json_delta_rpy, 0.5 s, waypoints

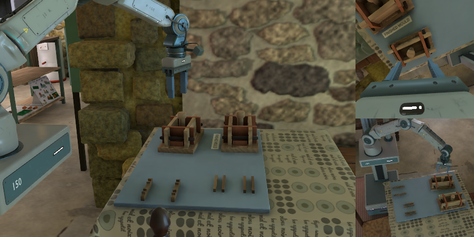R 413 560 926, 0 0 -100, -37 -93 0, 70. Camera 651 -784 1249, -17 94 -29, 99 17 -3

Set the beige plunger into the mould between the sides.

{"done": true}
